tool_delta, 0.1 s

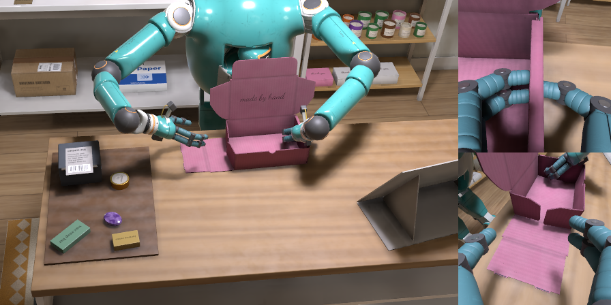R -46 1262 1497, 80 46 38, 47 -11 -87, 89, tips 0 -57 146, 12 49 146, -12 50 147. L 286 1352 1602, -11 72 69, 99 0 16, 5, tips 0 11 128, 12 -11 131, -12 -11 129. Base. Camera 1373, 3 67 74, 100 -5 0

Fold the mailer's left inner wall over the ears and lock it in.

R494500499512489485483t500508500i500488490m500488492 L494502508499509499495t500492495i500509495m500504497 B500500500
